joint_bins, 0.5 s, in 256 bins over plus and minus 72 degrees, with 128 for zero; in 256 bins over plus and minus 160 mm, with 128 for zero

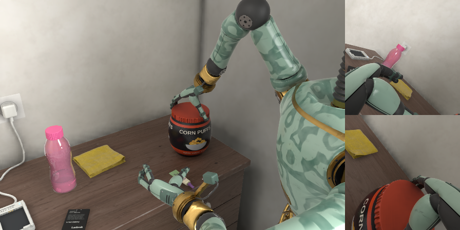R joints 151 -6 -42 133 -71 17 90, 322 -350 138, -4 6 -100, 71 -70 -8, 81, tips 2 -20 97, 18 110 89, 1 110 93. L joints 87 30 54 114 -53 44 41, 388 -69 141, -4 -100 -9, -100 4 0, 81, tips 13 11 103, 17 -87 105, 3 -90 105. Torso joints 472. Camera 363 538 599, 1 -89 -46, -100 -1 0

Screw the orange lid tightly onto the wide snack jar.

130 144 161 103 166 47 165 255 128 128 128 128 128 128 128 128 128 128 128 128 128 128 128 128 255 128 128 128 128 128 128 128 128 128 128
